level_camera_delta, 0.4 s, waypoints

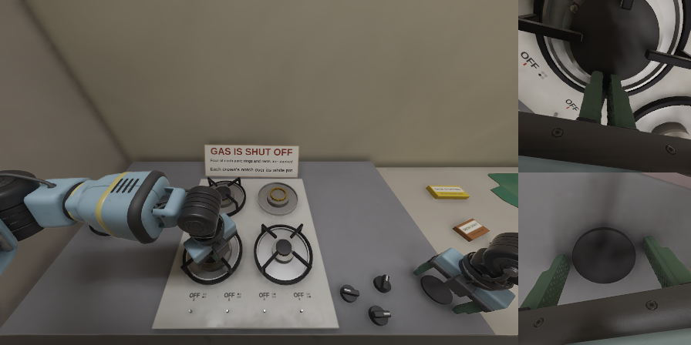R 468 540 125, 0 100 0, 46 0 -89, 84. L -109 489 193, 0 100 0, 70 -1 71, 7. Base. Head 0 44. Camera 553, 0 69 72, 100 0 0

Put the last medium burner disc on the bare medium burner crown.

R500500500500500500466 L500500500500500500516 B500500500
